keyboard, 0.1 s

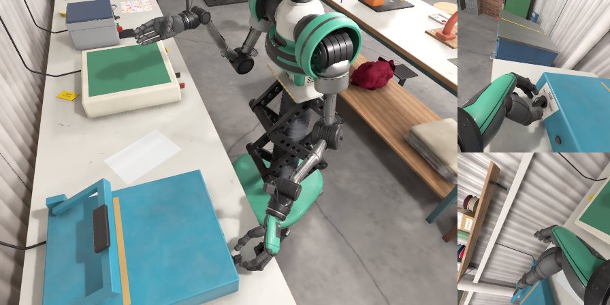R -248 463 977, -23 -9 -97, -96 18 21, 96, tips 15 -12 123, 21 106 124, 4 106 125, -13 107 122, -28 104 102. L 43 798 365, -80 54 -25, -34 -8 94, 32, tips 15 -24 125, 24 -70 126, 6 -70 125, -10 -41 64, -22 -39 59. Camera 844, 1 73 68, 100 -1 0

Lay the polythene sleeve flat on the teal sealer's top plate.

L> d6 r12 w11 k1 e1
